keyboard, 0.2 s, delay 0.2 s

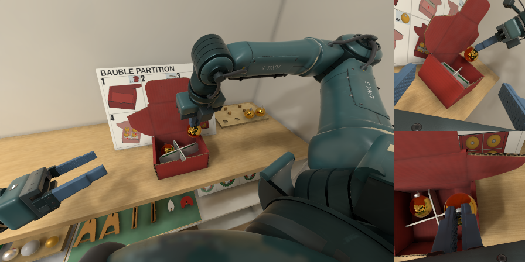R -7 238 334, -16 90 40, 92 -1 39, 8. L -233 245 182, 68 7 73, 71 -35 -61, 110. Base. Camera 1208, 0 63 77, 100 0 0

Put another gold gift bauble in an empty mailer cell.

R> a3 x8
